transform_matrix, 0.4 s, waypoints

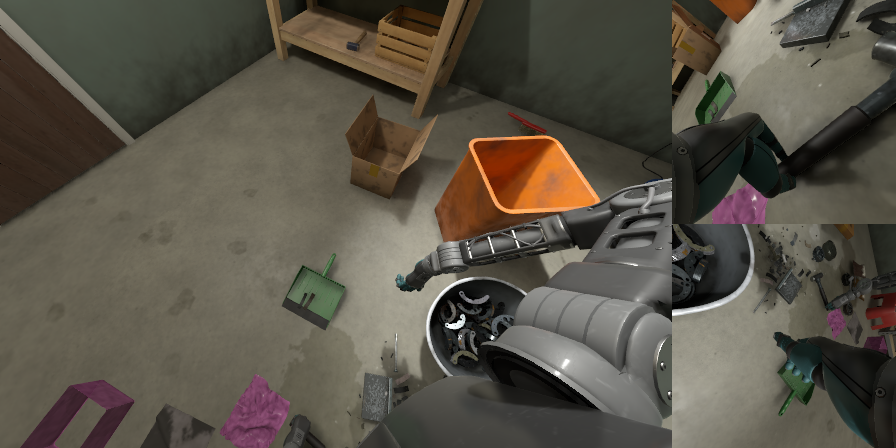R 227 -385 344, 56 -22 -80, -38 79 -49, 0, tips 65 96 80, 23 80 104, 5 84 111, -13 79 106. L 64 264 24, 14 28 -95, -36 91 21, 12, tips 14 -26 124, 15 -61 127, 7 -45 63, -11 -43 55. Base. Head -38 63. Camera 211 -39 1153, 36 -28 -89, -62 -79 0
right matrix: -0.731 -0.383 0.565 0.227 -0.580 0.785 -0.218 -0.385 -0.360 -0.486 -0.796 0.344; gripper: 0.000; thumb: 0.065 0.096 0.080; index: 0.023 0.080 0.104; middle: 0.005 0.084 0.111; ring: -0.013 0.079 0.106
left matrix: -0.922 -0.360 0.141 0.064 -0.312 0.908 0.280 0.264 -0.229 0.214 -0.949 0.024; gripper: 0.012; thumb: 0.014 -0.026 0.124; index: 0.015 -0.061 0.127; middle: 0.007 -0.045 0.063; ring: -0.011 -0.043 0.055
base: 0.000 0.000 0.000
head: -0.665 1.099

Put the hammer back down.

right matrix: -0.731 -0.384 0.564 0.225 -0.580 0.785 -0.218 -0.387 -0.359 -0.486 -0.797 0.344; index: 0.023 0.081 0.105
left matrix: -0.919 -0.368 0.142 0.061 -0.318 0.905 0.284 0.264 -0.233 0.216 -0.948 0.022; gripper: 0.018; thumb: 0.014 -0.021 0.124; index: 0.014 -0.065 0.126; ring: -0.011 -0.042 0.056
base: 0.000 0.000 -0.001
head: -0.664 1.099
